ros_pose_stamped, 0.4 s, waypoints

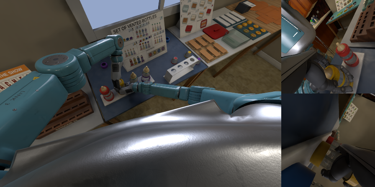R 466 54 62, 85 45 -27, -47 88 0, 14, tips 15 28 122, 21 63 123, 4 52 124. L 432 39 133, 0 -1 -100, 97 -23 0, 46, tips 15 -14 124, 21 -75 125, 4 -76 125. Base. Camera 95 -15 646, 41 -10 -91, -25 -97 0
right_pose: {position: {x: 0.4657, y: 0.0536, z: 0.0622}, orientation: {x: -0.192, y: 0.774, z: 0.146, w: 0.585}}
right_gripper: {position: 0.0142}
right_thumb: {thumb_x: 0.0153, thumb_y: 0.0283, thumb_z: 0.1223}
right_index: {index_x: 0.0208, index_y: 0.0629, index_z: 0.1234}
right_middle: {middle_x: 0.0041, middle_y: 0.0521, middle_z: 0.1236}
left_pose: {position: {x: 0.4323, y: 0.0388, z: 0.1329}, orientation: {x: 0.786, y: 0.619, z: -0.005, w: 0.003}}
left_gripper: {position: 0.0464}
left_thumb: {thumb_x: 0.0150, thumb_y: -0.0141, thumb_z: 0.1242}
left_index: {index_x: 0.0214, index_y: -0.0752, index_z: 0.1253}
left_middle: {middle_x: 0.0042, middle_y: -0.0760, middle_z: 0.1254}
base: {forward: 0.0000, left: 0.0000, turn_left: 0.000}

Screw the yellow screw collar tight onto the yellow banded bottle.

right_pose: {position: {x: 0.4650, y: 0.0539, z: 0.0624}, orientation: {x: -0.193, y: 0.774, z: 0.146, w: 0.585}}
right_gripper: {position: 0.0000}
right_thumb: {thumb_x: 0.0165, thumb_y: 0.0494, thumb_z: 0.1163}
right_index: {index_x: 0.0201, index_y: 0.0519, index_z: 0.1201}
right_middle: {middle_x: 0.0047, middle_y: 0.0481, middle_z: 0.1218}
left_pose: {position: {x: 0.4346, y: 0.0388, z: 0.1322}, orientation: {x: 0.895, y: 0.446, z: -0.002, w: 0.001}}
left_gripper: {position: 0.0316}
left_thumb: {thumb_x: 0.0149, thumb_y: -0.0320, thumb_z: 0.1214}
left_index: {index_x: 0.0210, index_y: -0.0637, index_z: 0.1227}
left_middle: {middle_x: 0.0041, middle_y: -0.0686, middle_z: 0.1233}
